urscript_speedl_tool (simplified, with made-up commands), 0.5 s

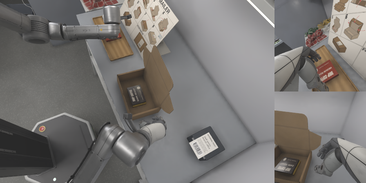R 115 661 171, -9 88 46, 99 2 16, 30, tips 15 28 134, 25 74 135, 7 74 135, -12 75 132. L -69 751 748, 10 99 4, 39 0 -92, 92, tips 10 3 134, 25 -105 136, 7 -105 136, -11 -105 132. Base. Camera 1622, 9 90 42, 100 -10 0

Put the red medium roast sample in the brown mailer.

right: speedl(in_tool([0.001, 0.000, 0.000, 0.00, 0.00, 0.00]), a=5)
right: rq_move(182)
right: set_thumb([0.000, 0.000, 0.000])
right: set_index([0.000, 0.000, 0.000])
right: set_middle([0.000, 0.000, 0.000])
right: set_ring([0.000, 0.000, 0.000])
left: speedl(in_tool([-0.002, -0.027, 0.025, 0.00, 0.00, 0.00]), a=5)
left: rq_move(29)
left: set_thumb([0.000, 0.000, 0.000])
left: set_index([0.000, 0.000, 0.000])
left: set_middle([0.000, 0.000, 0.000])
left: set_ring([0.000, 0.000, 0.000])
set_base([0.000, 0.000, 0.000])
